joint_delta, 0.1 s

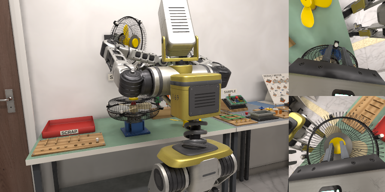R joints 113 4 -120 67 -14 74 -94, 414 85 226, -46 46 -76, 71 71 0, 20. L joints 121 7 -100 109 118 -76 145, 294 -41 210, 0 2 -100, -75 66 1, 29. Torso joints 379. Base. Camera -714 473 407, 92 -37 -16, -38 -92 -4

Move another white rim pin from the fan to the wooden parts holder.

R493495492502490489498500 L488502487506484516501500 T499 B500500500
